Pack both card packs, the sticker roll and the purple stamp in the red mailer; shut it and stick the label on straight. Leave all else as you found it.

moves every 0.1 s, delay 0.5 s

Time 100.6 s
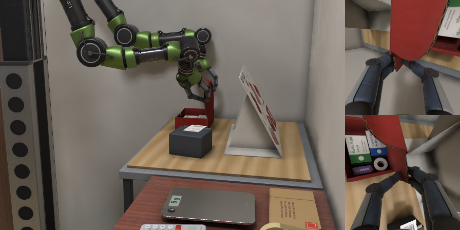C513 R534578651555576535582458463000t500493644i512507646m488507646e431529623 L547578706545588483414547518000t500506644i512492646m488492647e451520725

R488502507510525503500 L487502498493471498500m500522488
R488502508512527503500i500482491m500479489 L487502497492468498500
R488502510514528502500 L486503496489466497500
R488503511516530502500 L485503496486465496500
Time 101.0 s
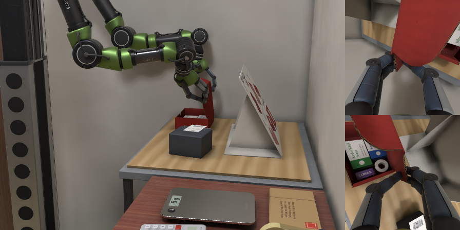C513 R533578652558576529577461449000t500493644i512506646m488507646e427531624 L545578706549587489413549500000t500506644i512492646m488492647e447522726

R488503512518531501500 L485504495483464494500
R489503513519531500500 L485504494479464492500
R490503513520531500500 L485504494476465488500
R492503513522530499500 L486505493475465485500
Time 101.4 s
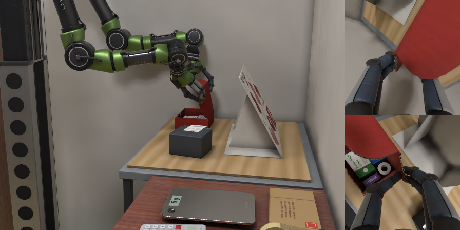C513 R530579653562576521562469428000t500493644i512506646m488508646e419533624 L542579706552585498418549472000t500506644i512493646m488491647e442525726

R493503513523529498500 L487505493474466482500
R494503513523528496500 L488505492475466480500
R496503513524527495500 L489504491476467478500
R496503512522525493500 L489505491478470477500
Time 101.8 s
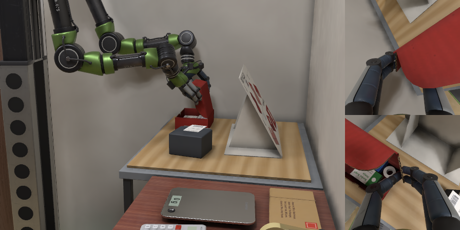C513 R526580656566574513536484408000t500493644i512506646m488507646e410534624 L538580705555583506437546437000t500506644i512493646m488492646e433529728

R495504510519520492500 L489506493480475474500t500479489
R494505508514514491500i500484493 L489508495484482473500
R492506506508508490500 L489509498488490473500t500480489i500522488m500520490
R492506504504504490500 L489509500492495474500
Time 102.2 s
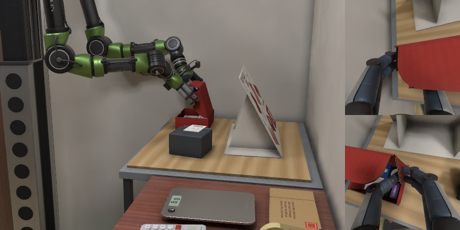C513 R525581660570571508506505400000t500492645i512505645m488507646e402535623 L535581703565575507472533410000t500506644i512492647m488492646e418533730

R492506503501501491500 L490510503495498476500
R493506502499500491500 L491510504497498479500
R494506502499499492500 L492509504498498482500
R494505502499499492500 L492509503498498484500
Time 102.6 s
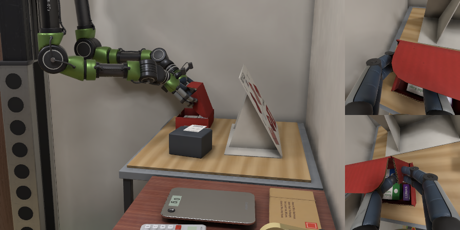C513 R524582663576565505484526405000t500492645i512505645m488507646e396535622 L533582701579560513505515401000t500505644i512491647m488493646e405535732

R494505503499499491500 L492509502498499486500
R494506503498499490500t500524485i500486494 L492509503498500486500i500523487
R494507503498500489500 L492510502498500487500
R493508502498500489500 L492510503498500487500
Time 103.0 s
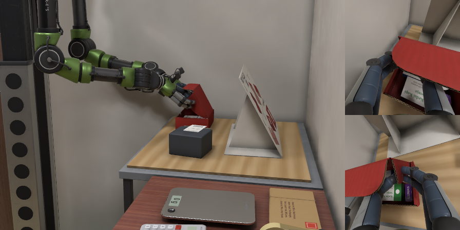C513 R522585663582557504483530406000t500492645i512505645m488507646e393535621 L531585700591540512511504401000t500505644i512491647m488493645e399535734

R493510503497499487500 L492512503498499485500
R492512503496499484500 L492514503497499482500
R493510502497500485500 L493512503498499484500
Li500524486m500519491
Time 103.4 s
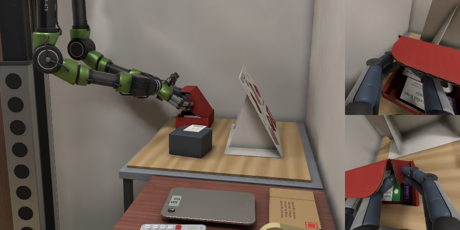C513 R520587664587550503486530405000t500492645i512505645m488507646e392535620 L529587701595527512513499401000t500505644i512491647m488493645e399535734

L496503503500499493500
L497501502
Ri500487495m500479488
hold
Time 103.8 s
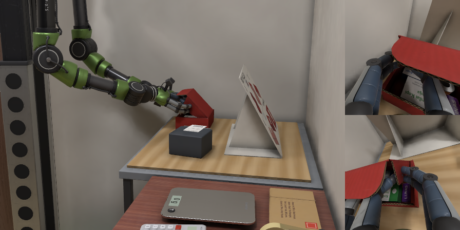C513 R518590664592538502490528404000t500492645i512505645m488507646e392535620 L527590701598514511512494401000t500505644i512491647m488493645e401535733

hold
hold
hold
Rt500525485i500488496
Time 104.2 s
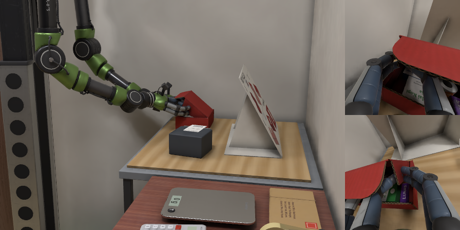C513 R518591665596530500492527404000t500491645i512504645m488507646e394535620 L527592702599506512512492401000t500506644i512491647m488492646e405535732

R498500501
hold
Lt500481490i500524485
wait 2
Rt500517491i500492498m500485493
Rt500504498i500498499m500496498
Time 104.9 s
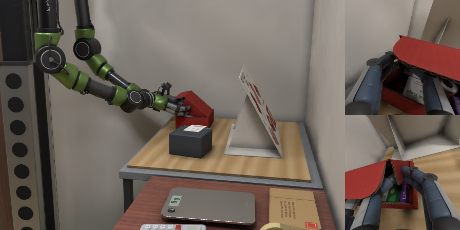C513 R518591665596529500492527404000t500491645i512504645m488507646e394535621 L527592702599505512512492401000t500506644i512492647m488492646e405535732

Rt500499500i500501500m500501500
Rt500498500i500502500m500502500
Rt500497500i500503500m500503500
Rt500495500i500505500m500504499
Rt500493500i500508500m500505499
Rt500493500i500508501m500504499
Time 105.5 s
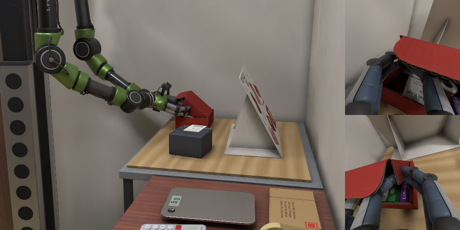C513 R517591665596529500492527404000t500491645i512505645m488508646e394535621 L526592702599505512512492401000t500506644i512492647m488492646e405535732

Rt500494500i500505501
hold
Rt500500499 Li500524484m500519491
Rt500506498i500497499m500496499
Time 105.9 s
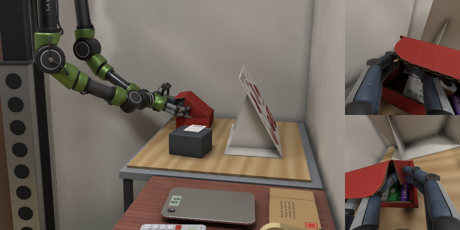C513 R517591665596530501492527404007t500487645i512509646m488513647e394535621 L526592702599505512512492401000t500506644i512492647m488492646e405535732

R496499501t500509497i500495498m500494498
R486497502t500508498i500495498m500493498
R475496503
R465494503t500501500i500499500m500496499
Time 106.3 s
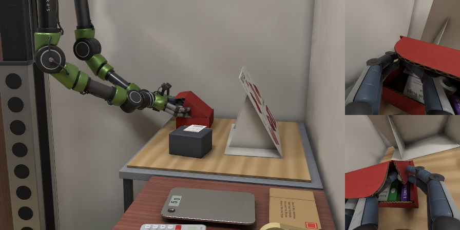C513 R517591665595530501493527404020t500480645i512516646m488518646e394535621 L526592702599505512512492401000t500506644i512492647m488492646e405535732

R460490500t500494503i500504502m500501501
R459483491
R463476484503499501500
R475469484509498504500
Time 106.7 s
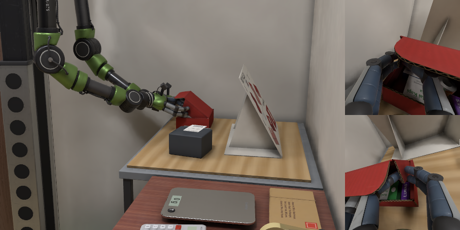C513 R516591665595530501492527404008t500488643i512512645m488516646e393535620 L526592702599505512512492401000t500506644i512492647m488492646e405535732

R490463488516497508500i500501500
R507458496523494512500
R519456503526492515500
R531457510526489519500
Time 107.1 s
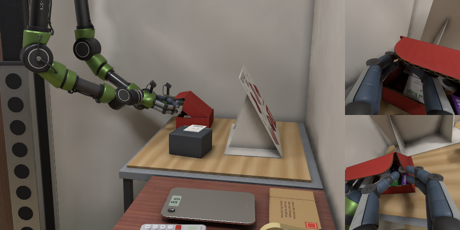C513 R504588665595530501492527404014t500484645i512514646m488515646e384533615 L526592702599505512512492401000t500506644i512492647m488492646e405535732

R541462515524486523500 Li500525484
R549471517520483528500
R553485518515481533500
R552501516509482537500
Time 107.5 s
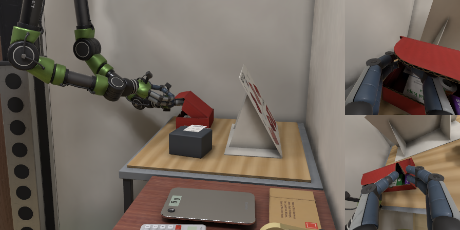C513 R501577662592537510493542410015t500483646i512516646m488516647e374531613 L526592702599505512512492401000t500506644i512492647m488492646e406535732

R546515514503484537500
R536523511499487533500
R522526509497491524500
R509526506498494516500
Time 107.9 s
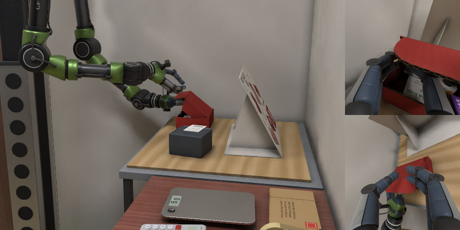C513 R514566667579551534494562422015t500483646i512516646m488516647e382533619 L526592702599505512512492401000t500506644i512492647m488492646e406535732

R499523504
R495518502 Lt500482491m500518492
R496511501
hold
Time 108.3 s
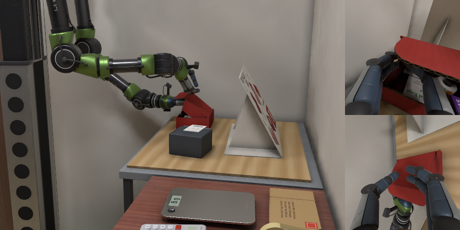C513 R527571672549572548484562423015t500483646i512516646m488516647e408535623 L526592702599505512512492401000t500506644i512492647m488492646e405535732

hold
hold
Li500526483
hold
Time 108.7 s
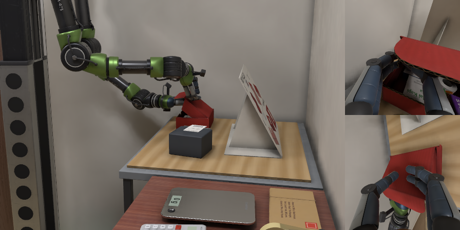C513 R528578673540577549481559422015t500483646i512516646m488516647e417533624 L526592702599505512512492401000t500506644i512492647m488492646e405535732

Lt500490496i500515492m500511496
Rm500501500 Lt500499500i500501500m500501500
Lt500501500i500499500m500499500
Lt500502500i500497500m500498500
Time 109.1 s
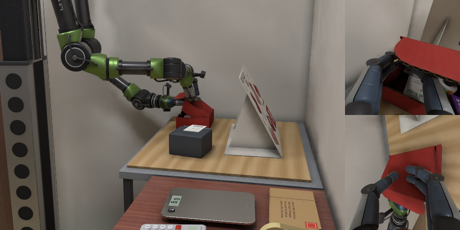C513 R528579673540578549481559422015t500483646i512516646m488515647e417533624 L526592702599505512512492401000t500506644i512492647m488492646e405535732

Lt500504499i500497499m500498499
Lt500508500i500494499m500495499
Rm500502500 Lm500495499
Lt500506501m500495499
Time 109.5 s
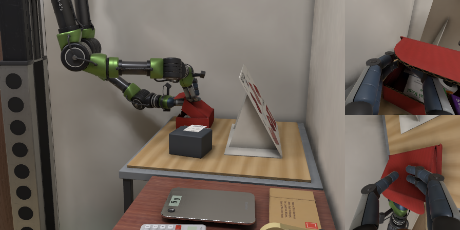C513 R528579673540578549481559422015t500483646i512516646m488515646e417533624 L526592702599505512512492401000t500507645i512491647m488491647e405535732

Rm500502501 Li500499500
Lm500499500
Lm500502500
hold
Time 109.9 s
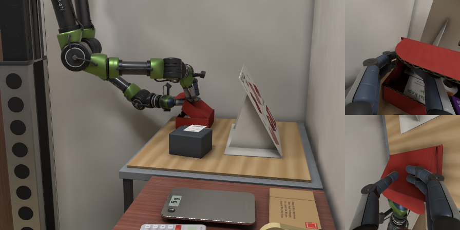C513 R528579673540578549481559422015t500483646i512516646m488515646e417533624 L526592702599504512512492401010t500512644i512486646m488485647e406535732

L495499502
L485497505
L474495509m500501500
L466494512
L464489518
L467483526
L468476528504502501500
